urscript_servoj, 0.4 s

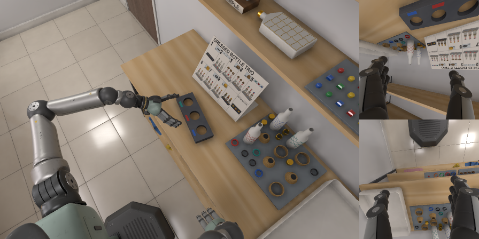R joints 144 31 -123 116 -69 39 79, 458 -159 312, 0 0 -100, 0 100 0, 126, tips 0 -75 145, 23 74 147, 0 74 147, -23 74 147. L joints 3 85 -1 116 -33 2 -9, 609 357 264, 76 -44 -48, 53 85 6, 126, tips 0 76 145, 23 -74 147, 0 -74 147, -23 -74 147. Torso joints 689. Base. Camera 389 -69 1155, 21 38 -90, 85 -53 -3
servoj([2.5066, 0.5362, -2.1468, 2.0187, -1.1999, 0.6849, 1.3786]) # right
rq_move(0) # right
set_thumb([0.000, -0.075, 0.145]) # right
set_index([0.023, 0.074, 0.147]) # right
set_middle([0.000, 0.074, 0.147]) # right
set_ring([-0.023, 0.074, 0.147]) # right
servoj([0.0520, 1.4907, -0.0105, 2.0162, -0.5762, 0.0387, -0.1557]) # left
rq_move(0) # left
set_thumb([0.000, 0.076, 0.145]) # left
set_index([0.023, -0.074, 0.147]) # left
set_middle([0.000, -0.074, 0.147]) # left
set_ring([-0.023, -0.074, 0.147]) # left
set_torso([0.689])
set_base([0.000, 0.000, 0.0000])

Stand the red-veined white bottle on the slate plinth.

servoj([0.1922, 1.2192, -0.2210, 1.9318, -0.3706, -0.1222, 0.4013]) # left
